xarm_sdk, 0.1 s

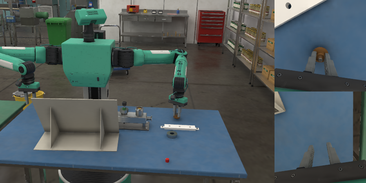R 422 -271 971, 0 1 -100, 0 -100 -1, 33. L 273 597 870, 1 0 -100, -58 -81 0, 21. Base. Camera 1963 462 1634, -94 -7 -34, -8 100 2
right.set_servo_cartesian([422.1, -270.8, 971.3, -179.7, -0.1, 0.0])
right.set_gripper_position(254)
left.set_servo_cartesian([272.7, 597.0, 870.3, -179.9, -0.5, -35.5])
left.set_gripper_position(159)
base.move(0.0, 0.0, 0.0)

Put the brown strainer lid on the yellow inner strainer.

left.set_servo_cartesian([281.8, 579.4, 898.4, -179.9, -0.5, -35.5])
left.set_gripper_position(65)
